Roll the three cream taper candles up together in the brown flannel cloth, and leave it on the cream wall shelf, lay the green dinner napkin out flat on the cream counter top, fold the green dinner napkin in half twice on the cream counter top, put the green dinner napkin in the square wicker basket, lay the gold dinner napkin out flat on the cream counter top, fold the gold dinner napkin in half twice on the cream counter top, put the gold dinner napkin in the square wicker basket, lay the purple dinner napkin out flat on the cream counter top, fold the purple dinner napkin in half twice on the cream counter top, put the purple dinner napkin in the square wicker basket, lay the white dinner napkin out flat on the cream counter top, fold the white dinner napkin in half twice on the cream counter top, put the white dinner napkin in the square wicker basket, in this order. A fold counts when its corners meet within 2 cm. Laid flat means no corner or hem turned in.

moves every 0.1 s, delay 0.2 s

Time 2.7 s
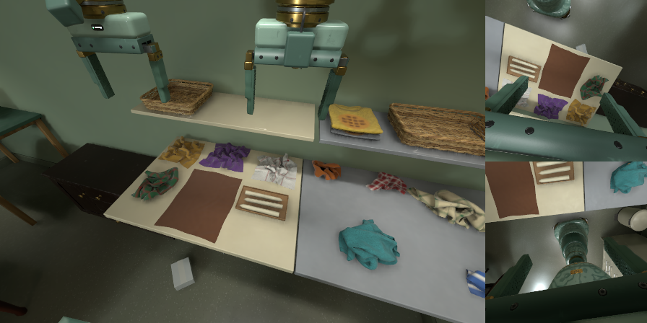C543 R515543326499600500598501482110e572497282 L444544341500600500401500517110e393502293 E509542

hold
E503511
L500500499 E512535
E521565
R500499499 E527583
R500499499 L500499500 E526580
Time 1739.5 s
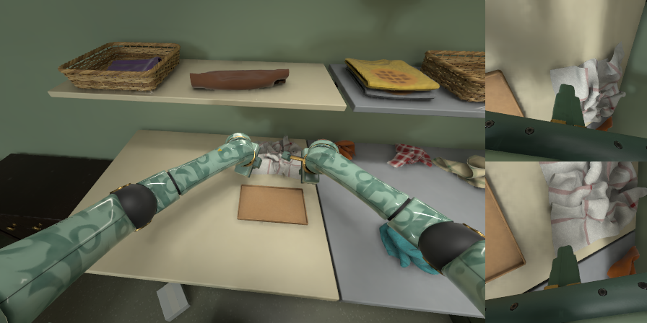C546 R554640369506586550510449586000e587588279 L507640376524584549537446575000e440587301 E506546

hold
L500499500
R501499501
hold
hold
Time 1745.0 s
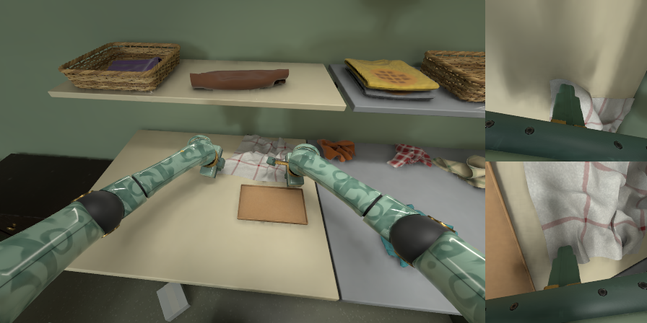C546 R541648371501589546501454589000e576589283 L471649381513588545524453585000e422590299 E506546

R474501501501496500500 L474502501499498500500
R474501501501495500500 L473502502499498500500
R474501501500495500500 L473502502499497501500
R473501502500496500500 L473502502499497501500
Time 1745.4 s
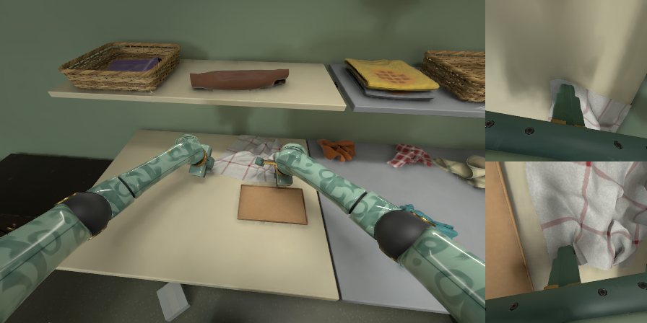C546 R531648372498589547496453588000e569589285 L460649382511589544522454586000e416589298 E506546

R475501502500496500500 L475502501499498500500
R476501501500496501500 L475502501499498500500
R476501501501496501500 L476502502499498500500
R475501501501496500500 L475502502498498501500
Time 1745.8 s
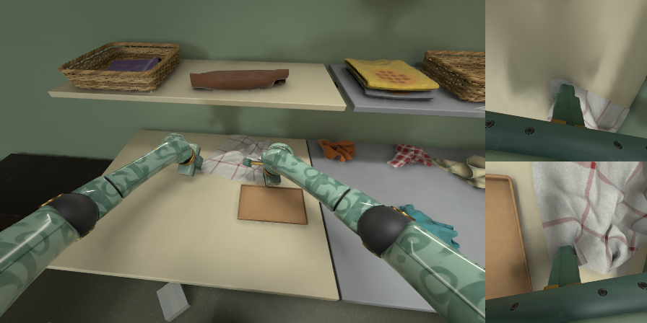C546 R520648373495588547490453588000e561588287 L450649383509589544519455587000e411588297 E506546

R474501501501496500500 L473502502498498501500
R472501502501496501500 L471502502499498500500
R472501502501496501500 L471502502499498500500
R472501501501496500500 L472502502499498501500
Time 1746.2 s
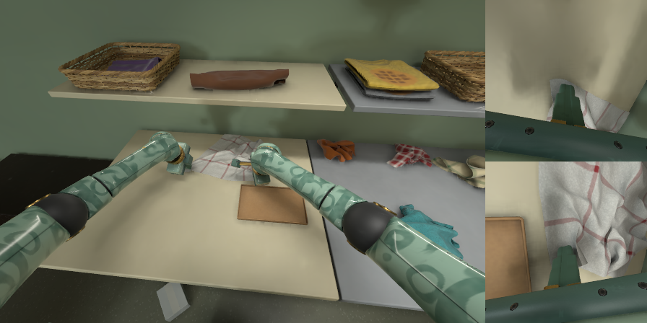C546 R509648374492588547485452587000e553586289 L439649384508590543516457589000e407587296 E506546

R473501501501496500500 L472502502499498500500
R473501502501496500500 L473502502499498500500
R475501502501497501500 L474502501
R477501501501497501500 L476502501499498501500
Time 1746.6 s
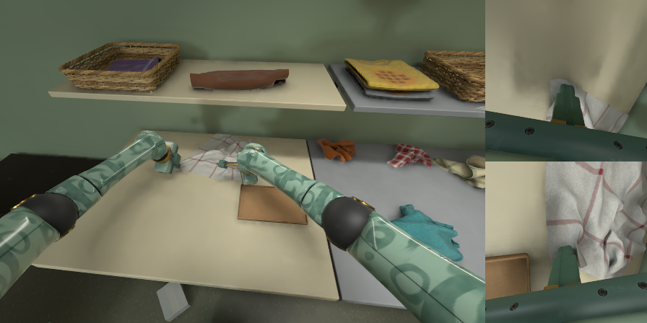C546 R498648375489587548480451585000e542583290 L428649385507591542514458589000e403585295 E506546

R479503499501496500500 L480502501
R483502500501497500500 L484502501499498500500
R490501500501498500500 L488502501
R495501499 L491502501
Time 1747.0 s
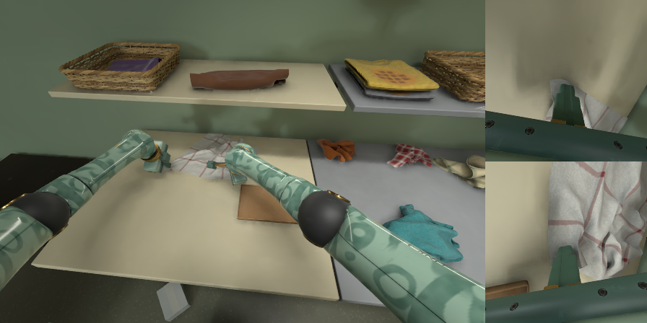C546 R488648376486586549476449583000e529577289 L418649386505591541512458590000e400584295 E506546

R499501500
L498502500
hold
hold
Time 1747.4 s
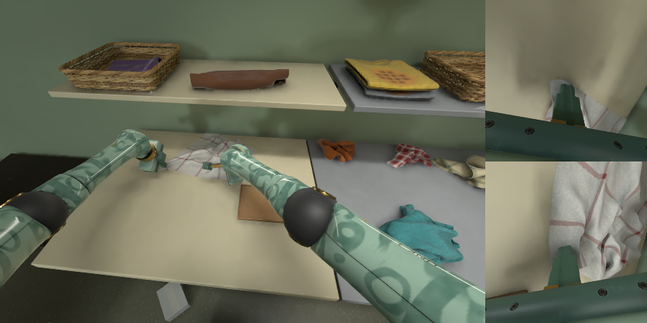C546 R485648375485586550475448582000e523574288 L415649387505591541511459590000e400583295 E506546

hold
R499501498499499500500e509504502 L498502497499499501500
R497501495e513507503 L495502494
R494501491e514509501 L492502490498500500500
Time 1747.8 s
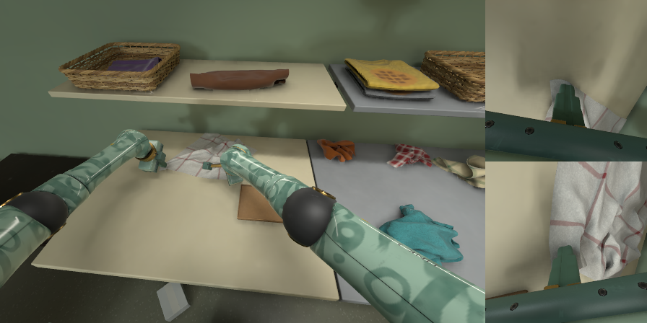C546 R485648375485586550475448582000e523574288 L414649387505591541511459591000e400583295 E506546

R491501487498500500500e512510500 L489502486
R488501484e510510499 L487502483498500500500
R487501482498500500500 L485502481497500501500
R487501481 L485502480497500500500
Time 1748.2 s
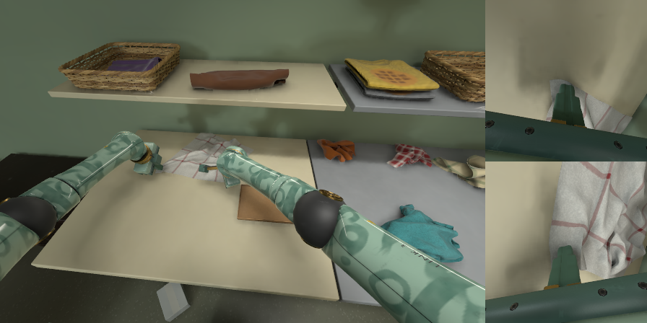C546 R482648372485586548474450582000e529577289 L411649382504592539510460591000e396583292 E506546

R488501481498499499500 L486502479497500500500
R488501480 L487502479497500500500
R489501481498499499500 L489502479497500500500
R492501483497500499500 L490502480
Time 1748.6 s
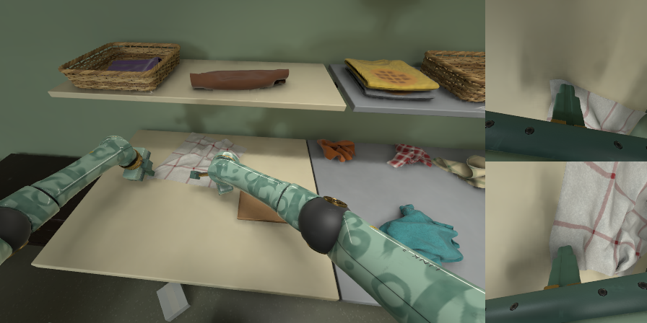C546 R476648364485588546473452583000e532581288 L405649374504593536510464593000e388583286 E506546

R493501483497501500500 L492502481497500500500
R494501483497501500500 L493502482497500500500
R494501483497501499500 L493502482497501501500
R494501483496501499500 L493502481497500501500
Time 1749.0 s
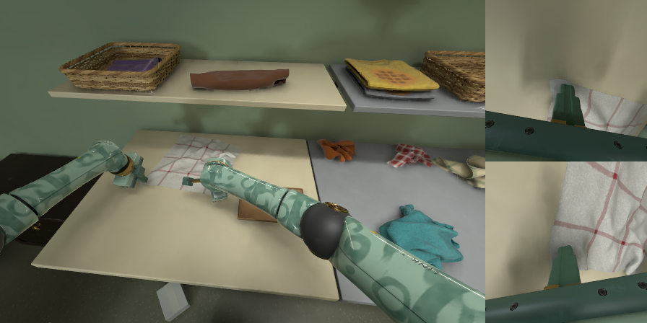C546 R472648356486589543473454585000e533584287 L401649366504594533510467594000e382582280 E506546

R494501482496501499500 L493502480497500500500
R495501482496501499500 L494502480497500500500
R496501482496501499500 L495503480497500500500
R497501482496501499500 L496503480497500500500
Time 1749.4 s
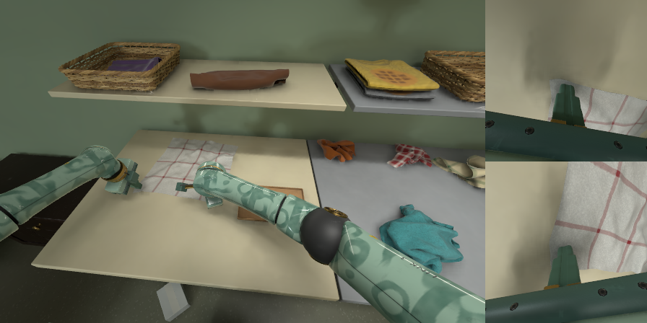C546 R470648349488591539473459587000e533586285 L398649358503595530511470595000e377580276 E506546

R497501482497501499500 L497503480496500500500
R498501480497502498500e502504498 L497503478496500500500
R498501478496502498500 L497503475497501500500
R499501476496501499500 L498503473497501500500
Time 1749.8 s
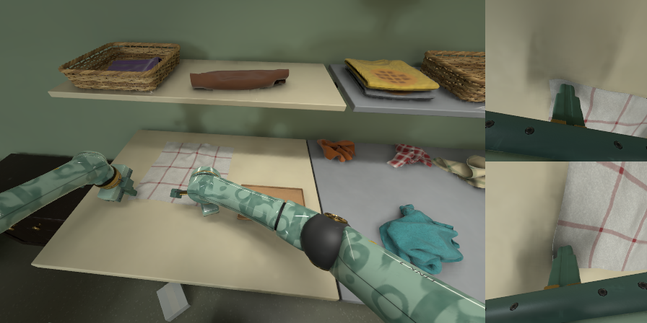C546 R468649342490593535474463589000e534588284 L396649351503596526511473596000e373577271 E506546

R499501475495501499500 L498503473496500500500
R499501477496502499500 L498503474496500500500
R498501479496502499500 L498503476497500500500
R499501484496501499500 L498503481497500500500
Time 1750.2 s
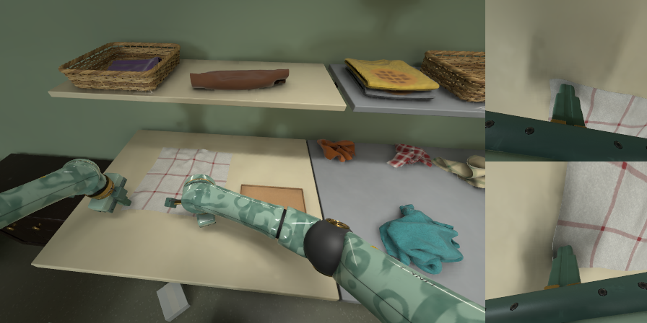C546 R467649331492595530475469592000e535591282 L395649340502597523511477597000e368572265 E506546

R499501489497501499500 L499503487497500500500
R499500494 L500503493
hold
hold
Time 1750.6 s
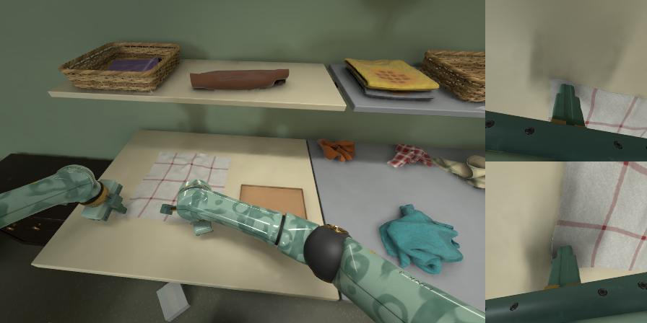C546 R466649325493596526476473593000e535593280 L394649334502598520511480597000e365569262 E506546

hold
R501501497499501500500 L500503496499500500500
R502501494498502500500 L501503493498500500500
R503501490497503499500 L502503488
R503501487497504499500 L503503484498500500500
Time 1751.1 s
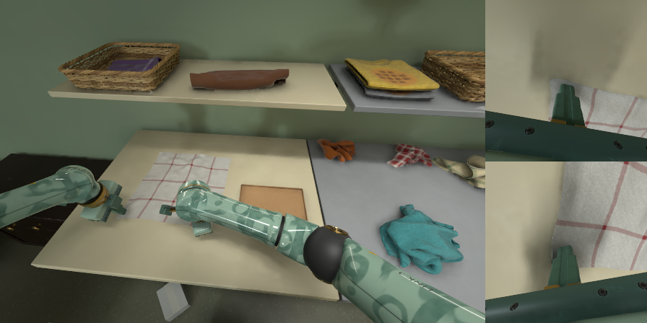C546 R467649324494597525477474594000e535593280 L394649333502598519511481598000e365568262 E506546

R504501483496504499500 L504502481497500500500
R505501481496504499500 L504502479497500500500
R505501480496504499500 L505502478498500500500
R505501479496505499500 L505502476497500500500
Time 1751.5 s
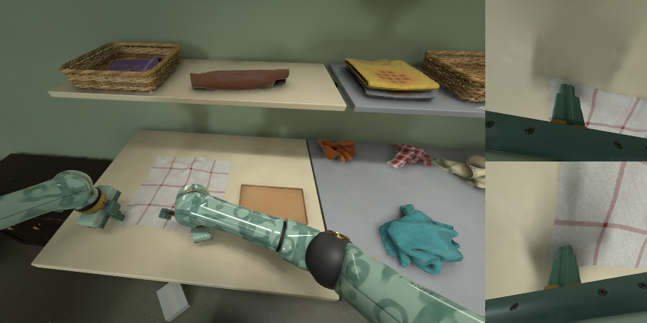C546 R468649318496598520482479596000e536595279 L396649326502599516511484598000e364566260 E506546

R504501479496505499500 L504502477
R503501480496504499500 L503502479497500500500
R502500482496503500500 L502502480497500500500
R502501482497503500500 L501502480497500500500
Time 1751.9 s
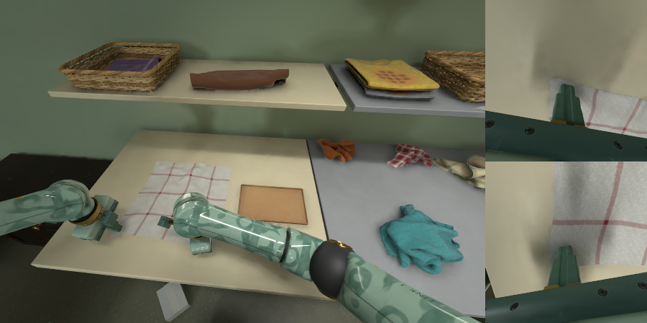C546 R470649309498599515488485598000e537599276 L397649317501599514511486598000e361562257 E506546

R502501481497504499500 L501502479
R501500479496504499500 L501502478498500500500
R501501480496504500500 L501502478497501500500
R501501481497504500500 L501502478497500500500
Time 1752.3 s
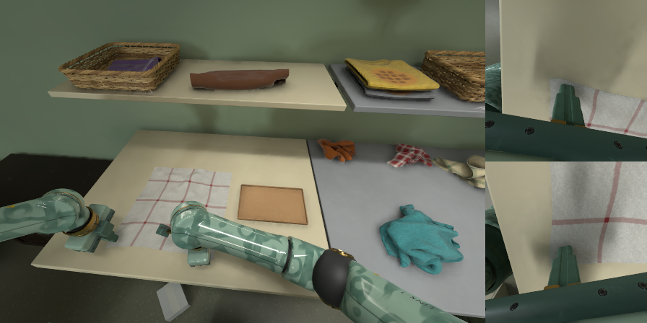C546 R470649301499599511493489599000e538601273 L397649309501599511511489599000e360557255 E506546

R501500483497503500500 L501502480497500500500
R500500485497503499500 L501502483497500500500
R500500489497503499500 L500502488
R500500492498502500500 L500502491498500500500
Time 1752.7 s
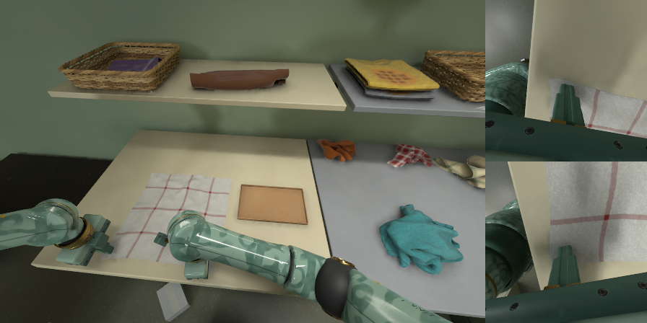C546 R470650294500600506498494600000e539604269 L398649301501600507511493599000e359553253 E506546

hold
R500500499
hold
hold
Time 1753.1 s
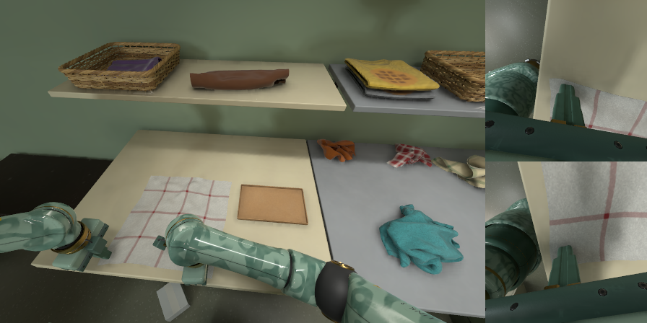C546 R470650291500600504501496600000e538605268 L397649298500600505511495599000e358551252 E506546

hold
R500496500 L500498499
R500491500 L500493499
R500487501 L500488501
R501486503500500500510 L501486503500500500510
R502487508499501500509 L502487508500500500509
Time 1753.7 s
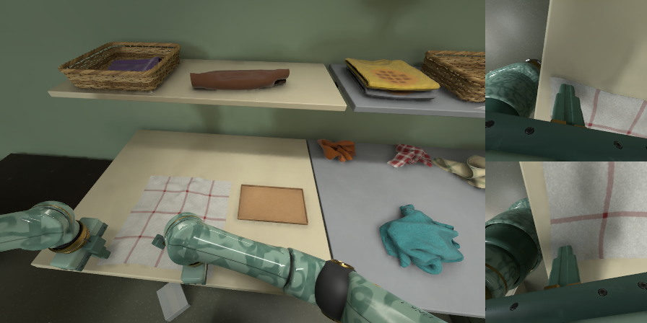C546 R470647291500600504501496600000e538605268 L397647298501600505511495599000e358550252 E506546

R504489515499502500507 L502488515499500500508
R507489527499503500500 L504488527
R510489536499503500509 L506489536498500500511
R512490542499503500500 L506490543
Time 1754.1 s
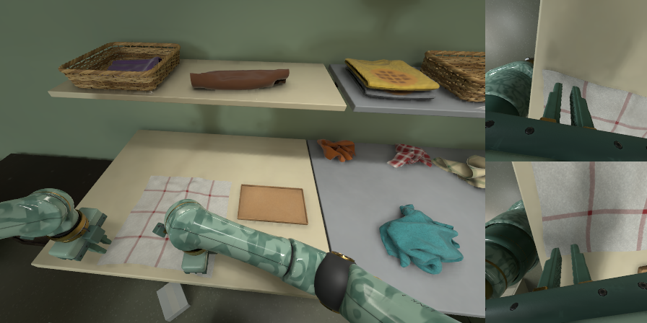C546 R472642296500600503503497600017e538602271 L398642303501600504511496599017e358549253 E506546

R512491545499503500509 L507490546499500501509
R512491543499503500500 L507491544499500501500
R511492538500503500508 L506492538499500501508
R508495529500503500500 L504494529499500500500
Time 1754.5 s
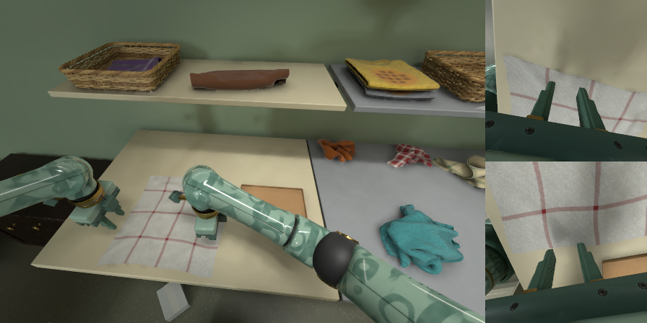C546 R477637314500600501507499600034e539596278 L401637322500600502511498599034e363563260 E506546

R505497519500503500500 L503496520499500500500
R503498509 L501498509
L500499502
hold
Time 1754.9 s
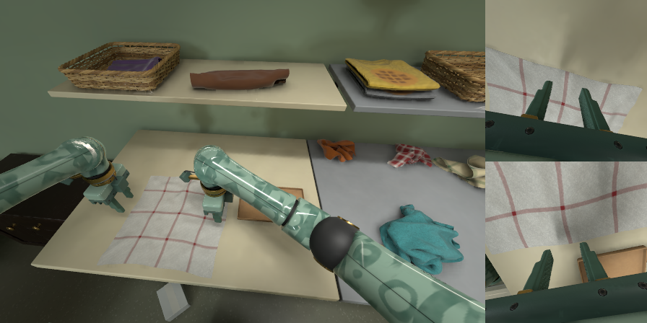C546 R480635325500600500512500599042e538590283 L403635333501600500511500599042e369571269 E506546

hold
hold
L500500500
hold
R499500499
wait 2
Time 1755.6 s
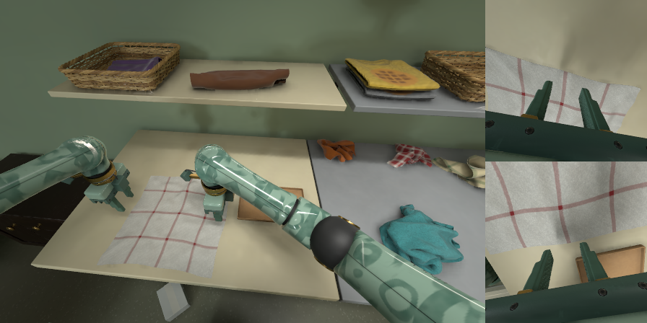C546 R480635326500600500512500599042e538590283 L403635333500600500511500599042e370571270 E506546

hold
R501499500
R502499500 L502500499 B500501500
R504500499 L504500499 B500503500
R505500499 L505500499 B500505500
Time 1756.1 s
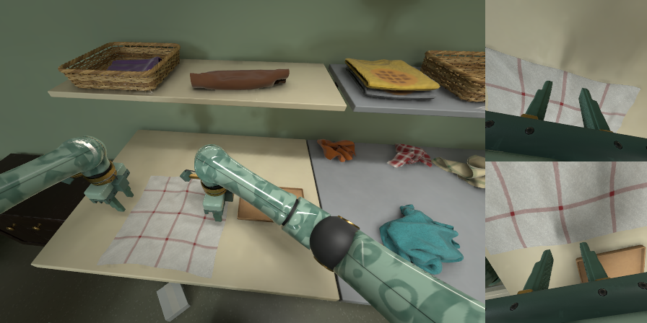C546 R480635326500600500512500599042e538590283 L403635333500600500511500599042e370571270 E506546

R506500499 L506499499 B500507500
R508500499 L508499499 B500508500
R510500499 L510500499 B500509500
R511499498 L511500499 B500511500
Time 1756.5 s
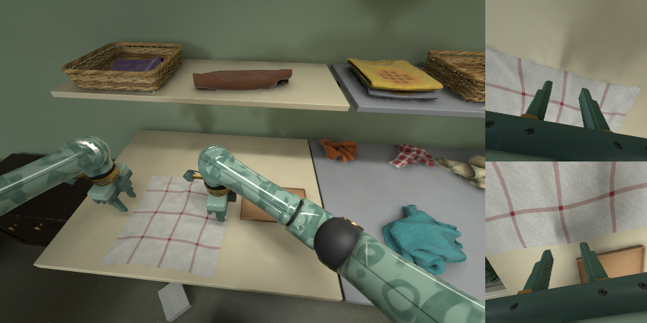C546 R483636325500600500512500599042e541591283 L405635333500600500511500599042e371572270 E506546

R513500498 L512499498 B500512500
R513500498 L513500498 B500513500
R514500499 L515500498 B500514500
R514500499 L515499498 B500515500
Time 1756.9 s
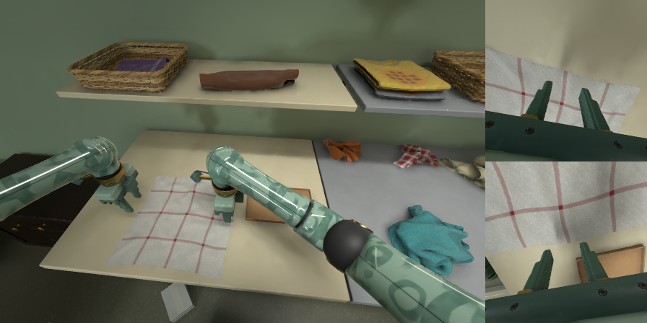C546 R488635325500600500512500599042e546593283 L410635332500600500511500599042e372573272 E506546

R516500498 L515499498 B500515500
R516500498 L516499498 B500516500
R517500498 L517499498 B500517500
R517500498 L517500498 B500517500
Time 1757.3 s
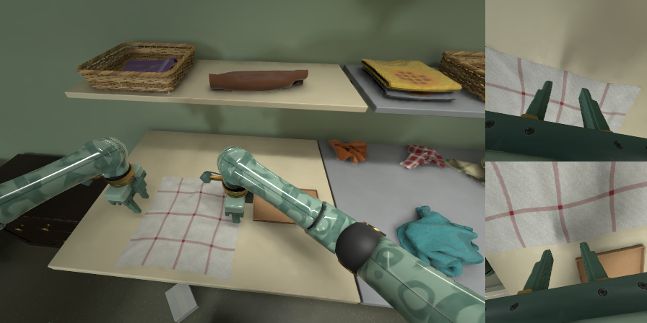C546 R494635324500600500512500599042e552594282 L417635332500600500511500599042e374575274 E506546

R516500498 L516500498 B500516500
R516499498 L516499498 B500516500
R517499498e512503496 L517499498 B500516500
R516500498 L516500498 B500516500
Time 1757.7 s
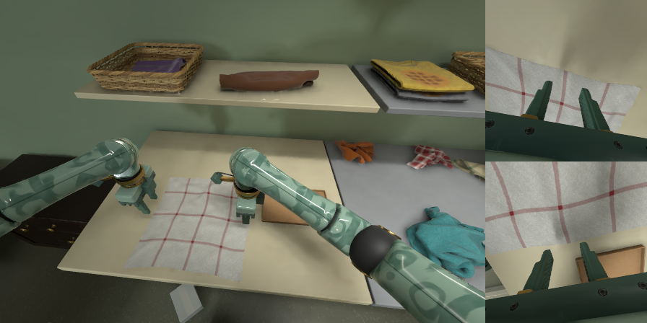C546 R501636323500600500512500599042e558595281 L424635331500600500511500599042e377577276 E506546

R514500498 L515500498 B500515500
R514500498 L514499498 B500514500
R513500499 L513499498 B500513500
R512500499 L512500498 B500512500
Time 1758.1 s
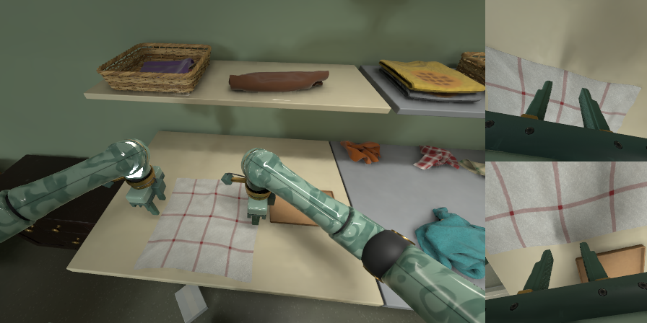C546 R508636322500600500512500599042e564597280 L431636330500600500511500599042e380579279 E506546

R510500498 L510500498 B500511500
R510500498 L509499499 B500509500
R508499499 L508499499 B500507500
R507500500 L507499499 B500506500
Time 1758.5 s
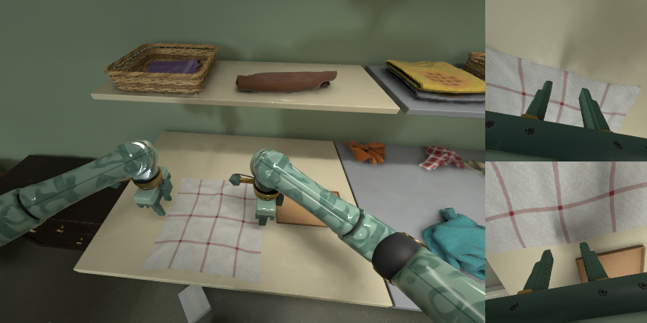C546 R513636322500600500512500599042e568597278 L435636329500600500511500599042e382580281 E506546

R505500500 L505499499 B500505500
R502500499 L503500499 B500503500
R501499499
hold
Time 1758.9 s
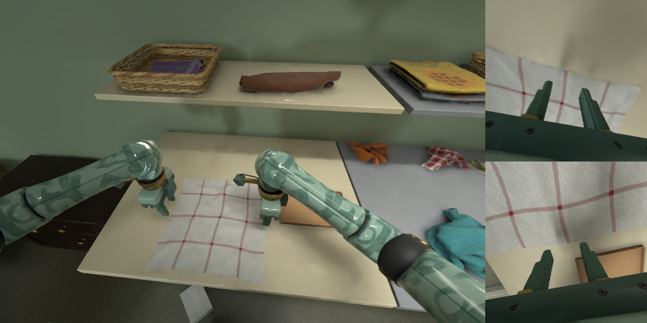C546 R515636322500600500512500599042e570597278 L438636329500600500511500599042e383580282 E506546

hold
hold
R499504500 L499505500
R499510500 L498510500
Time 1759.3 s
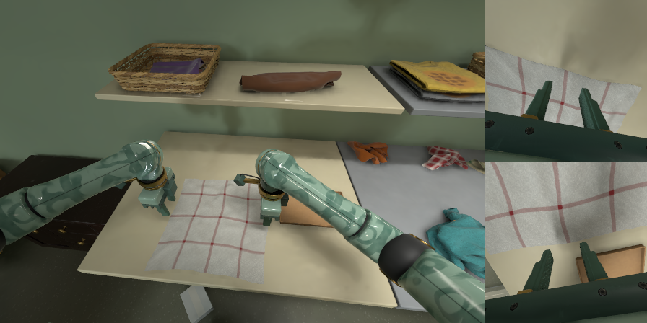C546 R515636322500600500512500599042e570597278 L438636329500600500511500599042e383581283 E506546

R498516500 L497516500
R497519500 L496520501
R497520500 L497521500
R498518500 L498518500
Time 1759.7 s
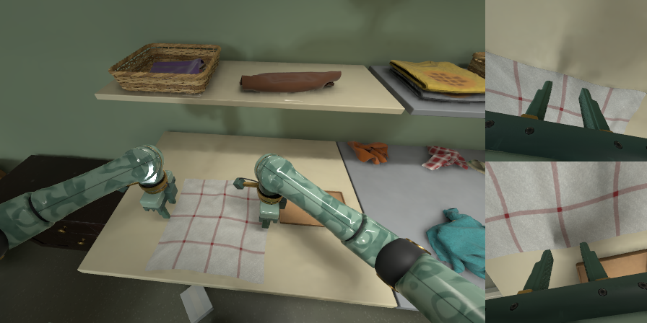C546 R515641322500600500512500599042e569599276 L437641329500600500511500599042e384582282 E506546

R499514499 L499514500
R500510500 L500510500
R500507500 L500507500
R500504499 L500505500
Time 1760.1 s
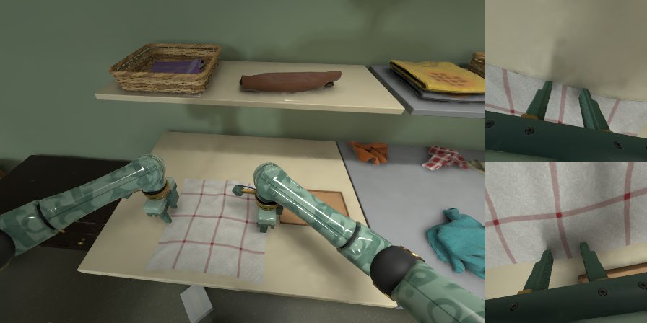C546 R514648322500600500512500599042e567601274 L436649330500600500511500599042e385586280 E506546

R500502499
hold
hold
R500502500500500500492 L500502499500500500492
hold
